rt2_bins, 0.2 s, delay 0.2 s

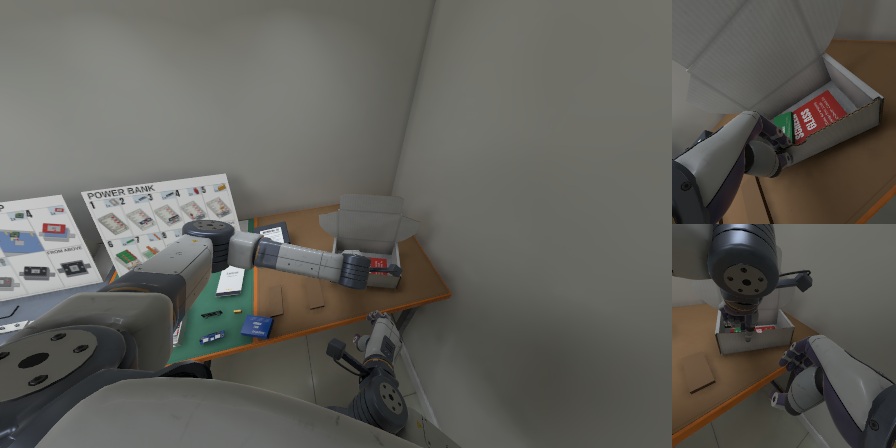R 339 19 102, 34 39 -86, 89 -42 17, 40, tips 15 20 124, 21 74 125, 4 74 125, -12 75 122, -27 77 109. L 502 90 59, 0 0 -100, -95 -30 0, 0, tips 15 -41 124, 24 -51 125, 7 -53 125, -10 -42 56, -22 -42 51. Base. Camera 126 26 692, 66 22 -72, 31 -95 0

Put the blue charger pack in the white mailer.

0 128 128 128 128 128 128 150 128 128 128 128 128 128 128 128 128 128 128 128 128 128 128 129 133 128 128 128 122 255 128 128 128 128 128 128 128 128 128 128 128 128 128 128 128 128 128 128
